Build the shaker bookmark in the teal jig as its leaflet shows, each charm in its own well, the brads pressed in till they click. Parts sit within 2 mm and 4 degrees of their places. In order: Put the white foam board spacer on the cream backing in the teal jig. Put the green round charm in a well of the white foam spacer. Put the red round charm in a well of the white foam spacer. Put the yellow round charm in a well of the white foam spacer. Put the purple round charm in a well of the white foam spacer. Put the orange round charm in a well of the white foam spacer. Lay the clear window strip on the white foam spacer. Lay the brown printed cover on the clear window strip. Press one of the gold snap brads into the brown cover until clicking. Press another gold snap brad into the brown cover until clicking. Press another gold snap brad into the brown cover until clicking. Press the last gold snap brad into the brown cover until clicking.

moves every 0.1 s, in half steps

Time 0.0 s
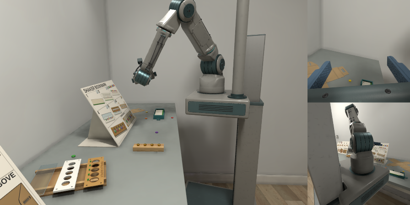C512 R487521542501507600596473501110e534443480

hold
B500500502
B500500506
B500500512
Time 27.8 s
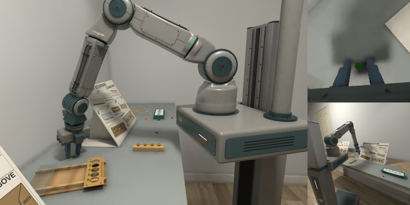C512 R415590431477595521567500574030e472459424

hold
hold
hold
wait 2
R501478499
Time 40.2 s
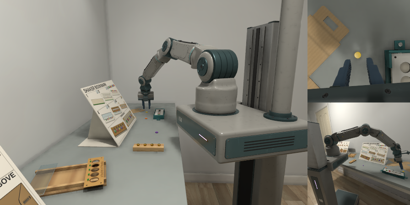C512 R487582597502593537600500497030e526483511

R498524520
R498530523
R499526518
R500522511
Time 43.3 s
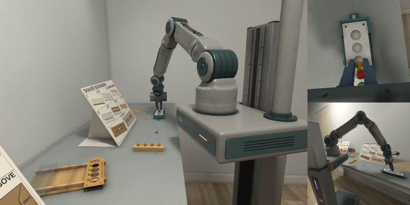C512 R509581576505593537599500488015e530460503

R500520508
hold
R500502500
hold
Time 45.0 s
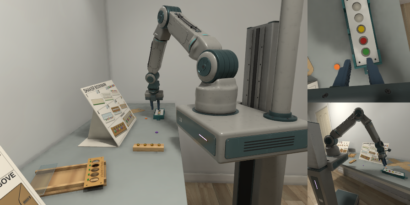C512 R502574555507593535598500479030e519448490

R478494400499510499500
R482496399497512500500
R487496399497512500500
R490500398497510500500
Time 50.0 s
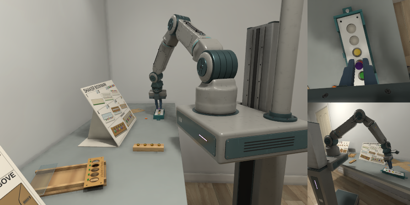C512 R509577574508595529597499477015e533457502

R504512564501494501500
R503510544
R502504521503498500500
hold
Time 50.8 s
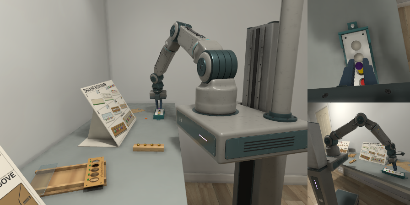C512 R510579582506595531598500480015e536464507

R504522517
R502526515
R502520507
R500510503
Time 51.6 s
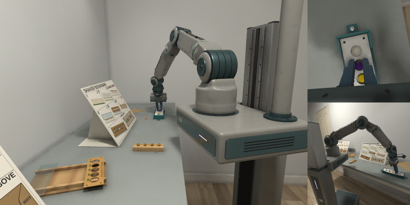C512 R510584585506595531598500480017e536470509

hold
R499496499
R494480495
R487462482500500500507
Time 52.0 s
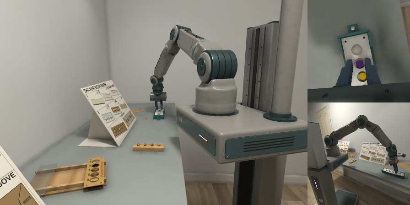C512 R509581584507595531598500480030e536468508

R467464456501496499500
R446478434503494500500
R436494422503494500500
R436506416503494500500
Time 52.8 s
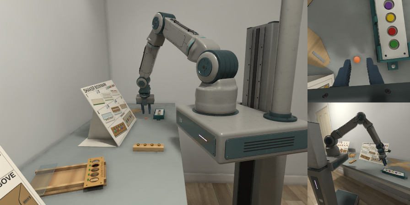C512 R487581556504594535599500488030e514456493

R487508482
R497502494
hold
hold
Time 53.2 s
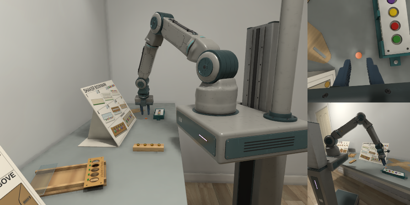C512 R486582554504594535599500488030e512456491

R502512510
R502524521501500499500
R504530522
R501526517
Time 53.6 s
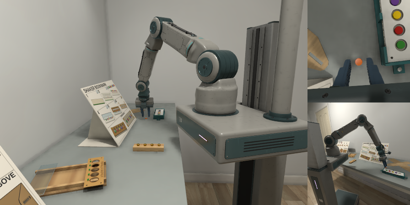C512 R487587558505593535599499488030e511460494

R502522510
R502518504
R499510501
hold
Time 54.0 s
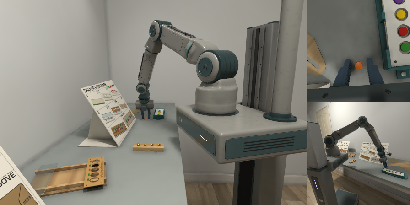C512 R487590559505593535599500488030e510464496

hold
R500500500500500500483
hold
hold
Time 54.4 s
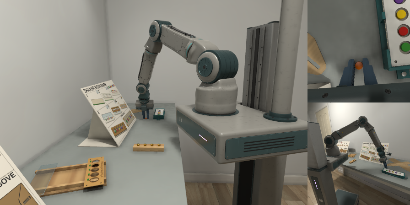C512 R487590559505593535599500488015e510464496

hold
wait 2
R504478504
R512456514
R530448538
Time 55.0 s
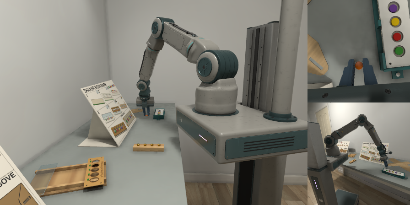C512 R488584561505593536599500488015e513460495

R549454562
R560464577
R564478581
R563492580
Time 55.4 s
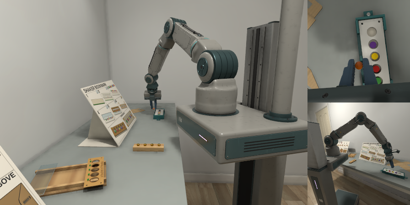C512 R502577578505593535599499488015e528460502

R558502575
R546506556
R530506536
R512502516500500500500
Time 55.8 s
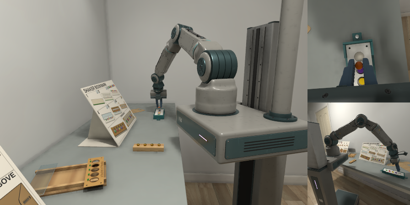C512 R510578589505594535599499488015e538467508

R503500506
hold
hold
R502512510
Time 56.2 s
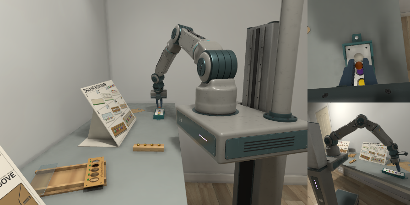C512 R510578589505594535599499488015e538468509

R504526520
R504528517
R500520508
R499510501
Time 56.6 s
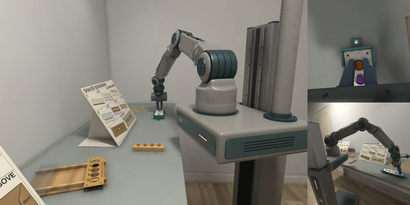C512 R511584592505594535599499488015e538473511

hold
hold
hold
R500500500500500500508
hold
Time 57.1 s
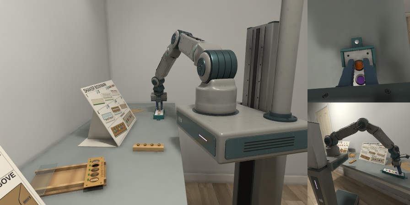C512 R511584592505594535599499488023e538474511

hold
hold
R500488494
R497470489
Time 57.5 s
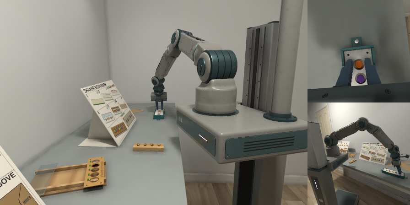C512 R511582592505594535599499488023e538473511

R490462466500496500540
R479470429500492500540
R470478399500490500540
R464482383499488501512
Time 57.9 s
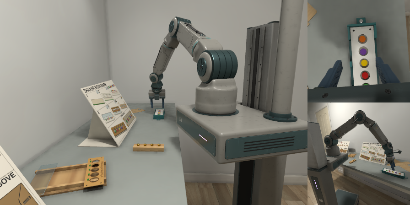C512 R506576575502593535600500494068e534459504

R462484376499488501500
R461482377499488499500
R458482377499488499500
R457482376499490499500
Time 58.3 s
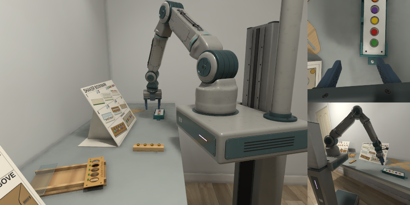C512 R497572548499594535600500503068e522445489

R457482376499490499500
R455482377499488499500
R455482377499488499500
R455482377499488499500
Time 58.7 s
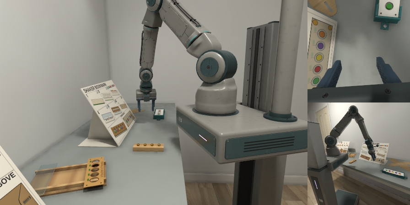C512 R487568521496594534599500512068e508436468

R455484377499490499500
R455484377499490499500
R454484379497490500500
R454484379499490501500
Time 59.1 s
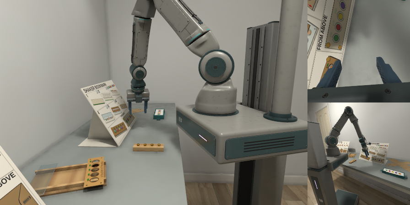C512 R478565498494594533598500518068e501430447

R454486379500492500500
R453486377499494499500
R451488379
R450488380499498499500
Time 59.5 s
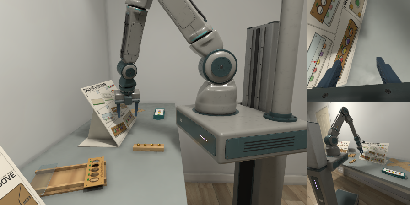C512 R467561468493594532597500523068e501427429

R446492379500496500500
R441498383
R433506389497498500500
R426512394
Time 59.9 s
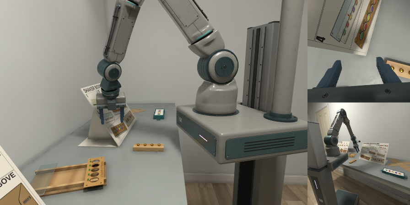C512 R455561446492594532597500525068e499428418

R419518399499498499500
R417524401
R414528404
R410530409499500501500
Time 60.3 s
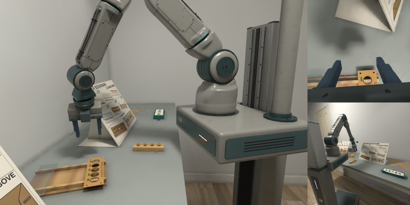C512 R437566424493595532597499526068e489438410

R409530413
R409532416
R413534423499502501500
R424532432
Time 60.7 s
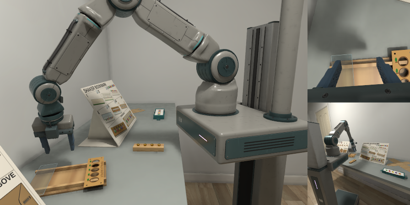C512 R415574404493595531597499524068e478453403

R441524449
R459514468499500501500
R478508482
hold
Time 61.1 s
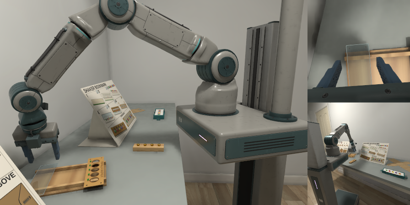C512 R407577398493595531597500524068e473462400

R499500499
hold
hold
hold
R503514494
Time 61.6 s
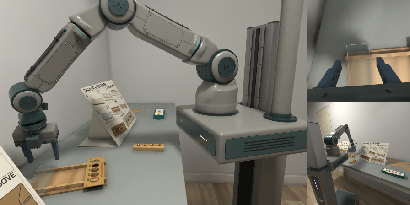C512 R407576398492595531597500524068e473463400

R504528487
R502534486
R501530490
R501524496
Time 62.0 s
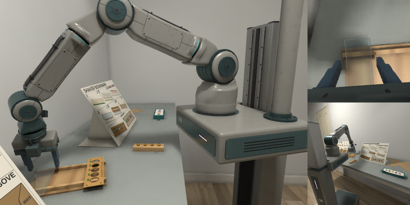C512 R407583395492595531597500524068e472467398

R503522500
R501512501
R500504500
hold
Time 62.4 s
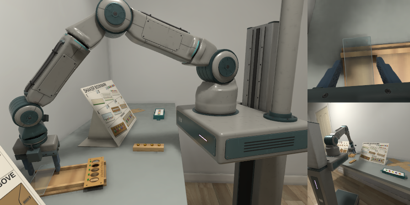C512 R408586395492595531597500524068e471469397

R500500500499500499484
hold
hold
hold
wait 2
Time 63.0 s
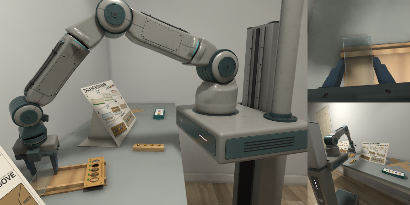C512 R408586395493595530597500524055e471469398

R503478503
R512458508
R538450530500504500500
R566456550501508499500
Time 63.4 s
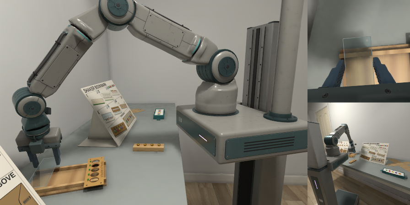C512 R411579398493595530597500523055e474461400

R585458564501508499500
R596458572500510500500
R601458577500512500500
R599460578501512499500
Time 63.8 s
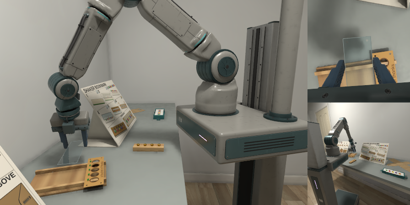C512 R432570413495595531599501516055e485443405

R595464582501510499500
R591470590501510499500
R585476597500510500500
R578482604500510500500
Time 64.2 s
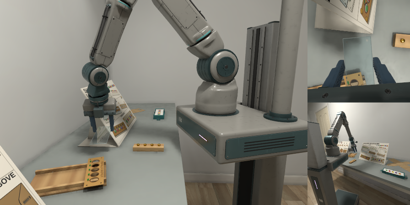C512 R452563432497595531600501509055e496431413

R570490610500508497500
R563496615500508497500
R556502619500508500500
R552506621501508501500
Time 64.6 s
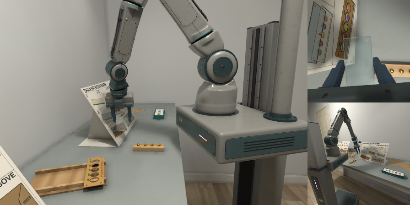C512 R464562453499595531600500503055e501427424

R549508621501506499500
R545510623501506499500
R543510624500506500500
R543510624501506501500
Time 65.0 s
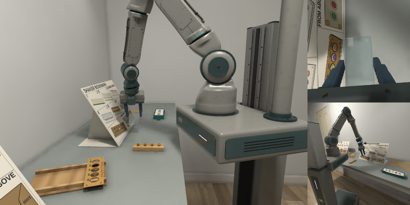C512 R475564480501595531600499498055e501429440

R543508624501506501500
R540508624
R538510624500502500500
R539512626500502500500
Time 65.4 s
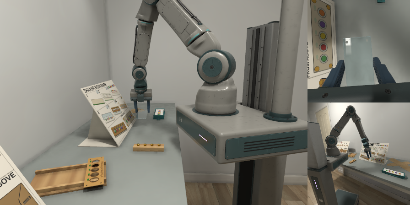C512 R485567510502595531600499495055e506433460

R539514623501502501500
R540516621501504501500
R540520621
R539522623
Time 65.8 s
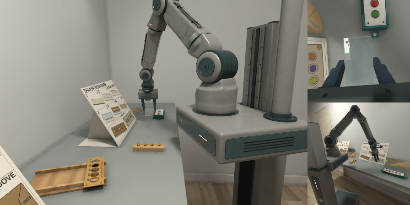C512 R494570537503595531600499493055e516440480

R540526621
R539526620500502500500e551558577
R539528620e551564572
R539530617e552570567
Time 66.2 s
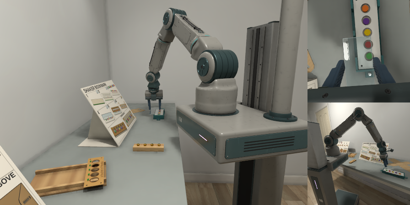C512 R503576564503595531600499492055e529453498

R537528605501500501500e546568556
R530524588
R521516563
R511510538
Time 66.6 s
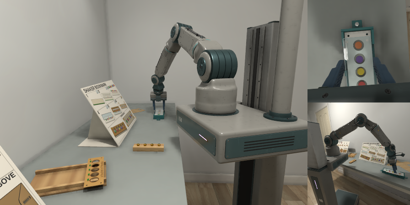C512 R510581583503595531600500492055e537466508

R504504517
hold
hold
hold
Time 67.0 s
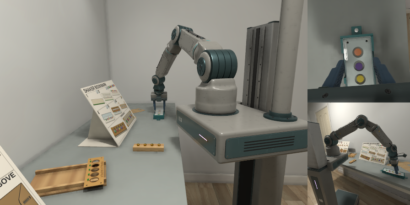C512 R510582586503595531600500492055e538468509

R500508500
R500514500
R499512499
hold
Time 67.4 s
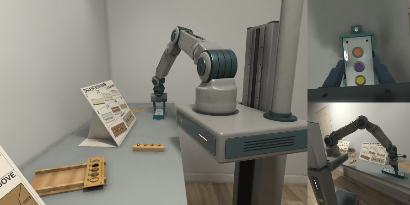C512 R510584586503595531600500492055e537470509

hold
hold
R500500500500502500510
R500500500500502500509
hold
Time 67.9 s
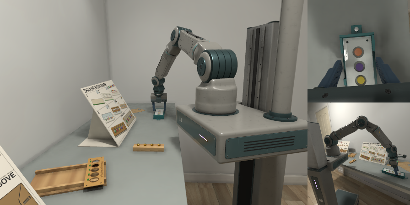C512 R510584586503595531600499491064e537470509

hold
R500486497
R498466493
R492460468500500500504
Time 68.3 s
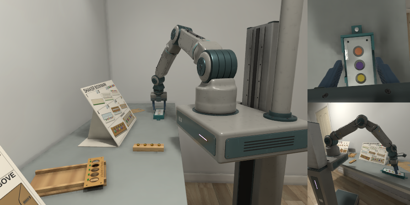C512 R510581585503595531600499491064e537467508

R480470430500498500500
R469484398
R464490380
R462492373
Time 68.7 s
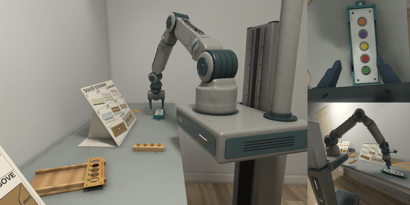C512 R504576565503595532600500492068e529453498

R464494371499498499500
R464494371
R462494370497496500500
R461494371
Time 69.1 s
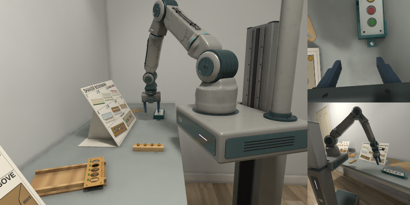C512 R497575540502595531600500493068e513442481

R461496371499496499500
R461496371499494499500
R461494371500494500500
R459496373500496500500
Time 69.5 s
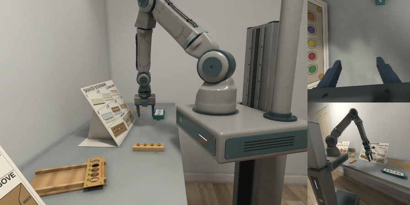C512 R487574509500595531600500497068e498438458

R457498373499496499500
R457498373499494499500
R457498373500492500500
R455498372500490500500
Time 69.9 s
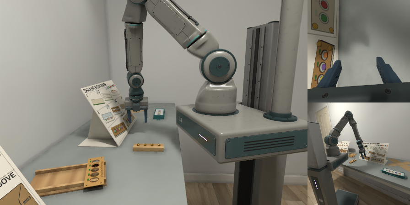C512 R478573481499595531600500502068e491436433

R452500372499490499500
R452502375499490499500
R451502376500490500500
R448504373500490500500
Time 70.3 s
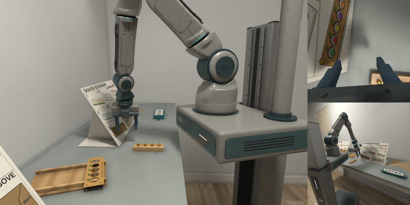C512 R467573454497595530600500509068e491436414

R447506375497490500500
R447506378497490500500e505512439
R446506379500488500500e503518438
R447508383500488500500e499520448
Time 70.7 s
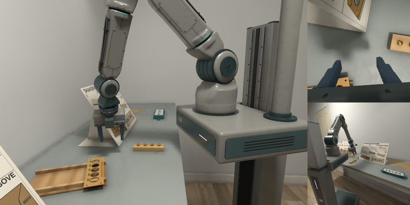C512 R455575427495595530599500517068e492438399

R452508399499490501500
R461508421497492500500
R472506445499494499500
R483504471500496500500
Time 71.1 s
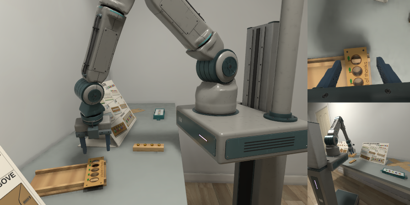C512 R447576410494596529597500523068e490442393

R494500489
hold
hold
R499500501
hold
